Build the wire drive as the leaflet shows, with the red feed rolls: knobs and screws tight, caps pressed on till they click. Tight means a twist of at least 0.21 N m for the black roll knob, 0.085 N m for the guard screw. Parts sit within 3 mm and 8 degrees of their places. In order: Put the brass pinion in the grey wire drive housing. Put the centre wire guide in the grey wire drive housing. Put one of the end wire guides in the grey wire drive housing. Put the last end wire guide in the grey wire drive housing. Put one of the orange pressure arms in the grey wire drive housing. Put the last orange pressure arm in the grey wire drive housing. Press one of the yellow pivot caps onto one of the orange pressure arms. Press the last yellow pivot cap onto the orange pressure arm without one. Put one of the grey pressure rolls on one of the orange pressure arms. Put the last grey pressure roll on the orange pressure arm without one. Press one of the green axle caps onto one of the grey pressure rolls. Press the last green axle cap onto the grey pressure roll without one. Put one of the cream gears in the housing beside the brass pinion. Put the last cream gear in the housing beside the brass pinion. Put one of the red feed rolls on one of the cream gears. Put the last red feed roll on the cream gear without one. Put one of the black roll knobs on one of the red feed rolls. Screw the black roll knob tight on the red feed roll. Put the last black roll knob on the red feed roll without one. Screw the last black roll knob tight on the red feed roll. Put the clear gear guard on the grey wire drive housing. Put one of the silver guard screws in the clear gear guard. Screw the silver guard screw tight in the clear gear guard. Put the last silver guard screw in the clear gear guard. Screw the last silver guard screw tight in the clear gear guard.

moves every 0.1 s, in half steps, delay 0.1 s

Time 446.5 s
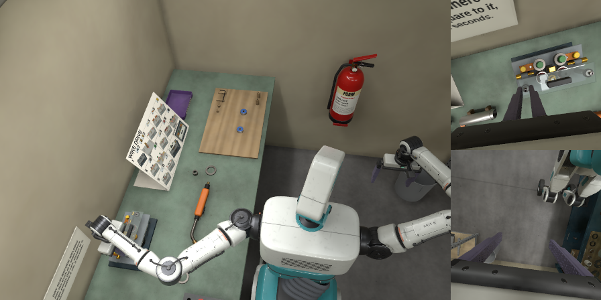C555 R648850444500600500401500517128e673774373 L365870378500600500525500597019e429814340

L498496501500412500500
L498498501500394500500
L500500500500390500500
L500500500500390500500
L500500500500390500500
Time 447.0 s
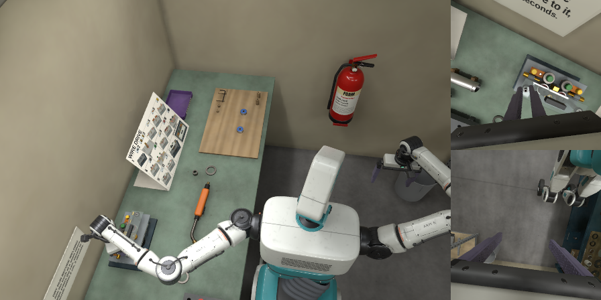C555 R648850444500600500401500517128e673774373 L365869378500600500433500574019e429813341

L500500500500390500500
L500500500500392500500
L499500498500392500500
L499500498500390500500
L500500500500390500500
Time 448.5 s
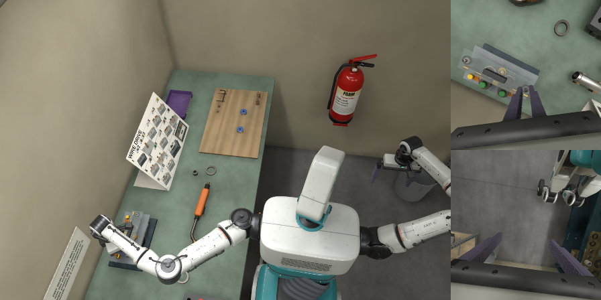C555 R648850444500600500401500517128e673774373 L365869378500600500570500429019e429810341

L500500500501390502500
L500500500501390502500
L500500500500392500500
L500500500500392500500e501486502
L500500500500398500500
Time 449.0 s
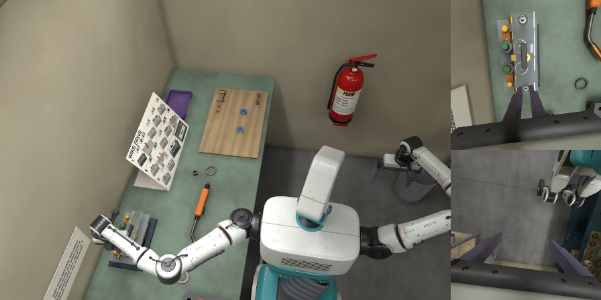C555 R648850444500600500401500517128e673774373 L365869378500600500599500515019e430808341

L500500500500436500500
hold
hold
hold
L500500500500500500482
hold
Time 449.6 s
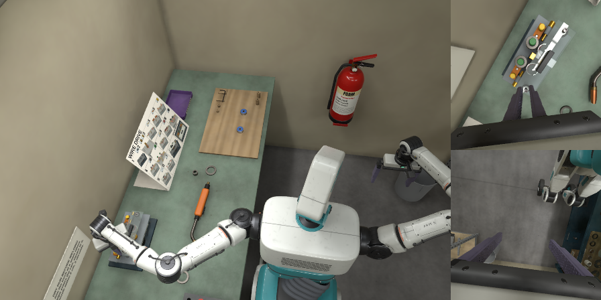C555 R648850444500600500401500517128e673774373 L365869378500600500585500552019e430807341

hold
hold
hold
hold
L500500500500526500500
L500500500502570499500
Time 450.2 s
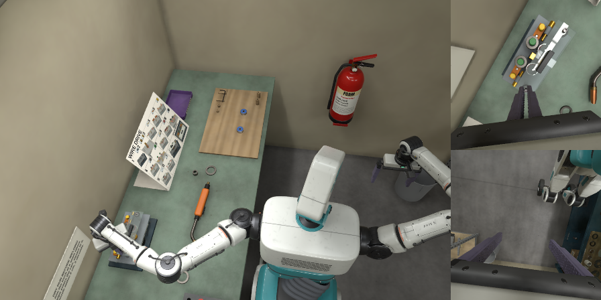C555 R648850444500600500401500517128e673774373 L365869378500600500587500549009e430807341

L500500500502600499500
L500500500500608500500
L500500500501610502500
L500500500500610500500
L500500500500610500500
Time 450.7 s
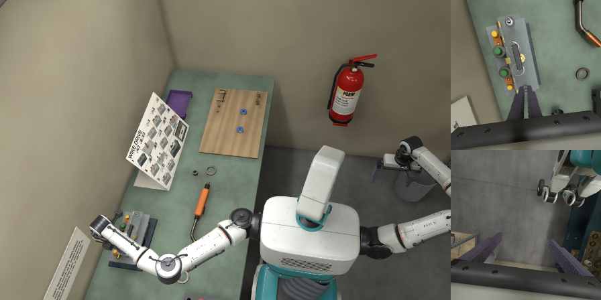C555 R648850444500600500401500517128e673774373 L365869378500600500590500456009e430809341

L500500500500610500500
L500500500500608500500
L498500501500608500500
L498500501500610500500
L498500501500610500500
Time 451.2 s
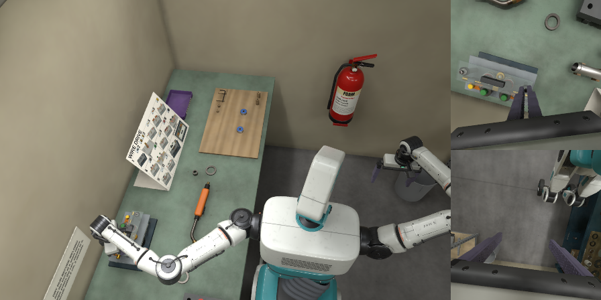C555 R648850443500600500401500517128e673774373 L365869378500600500506500400009e429811341

L498500501500610500500
L498500501501610502500
L498500501501610502500
L498500501500610500500
L499500503500610500500
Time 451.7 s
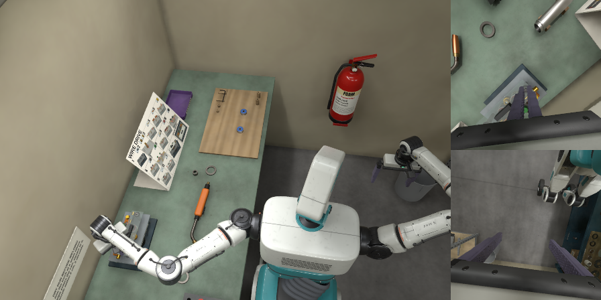C555 R648850443500600500401500517128e673774373 L365869378500600500416500446009e429812341

L499500503500608500500
L499500503502608499500
L501500502502610499500
L501502502501610502500
L501502502500610500500
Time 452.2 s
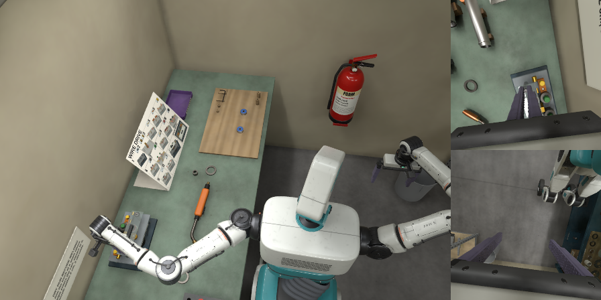C555 R648850443500600500401500517128e673774373 L365869378500600500412500547009e429813340

L501502502500610500500
L501502502502610499500
L501502502502610499500
L501502502500610500500
L501502502500584500500
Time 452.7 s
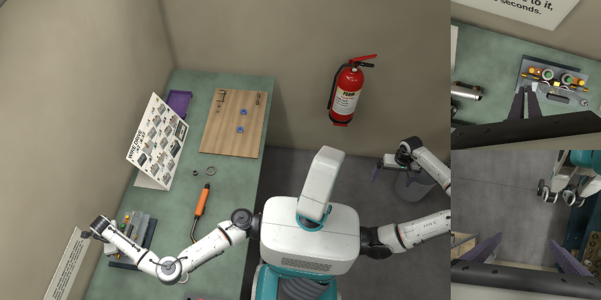C555 R648850443500600500401500517128e673774373 L365869378500600500498500600009e429814341

L501502502500540500500
hold
hold
L500500500502498499514
L500500500502498499509
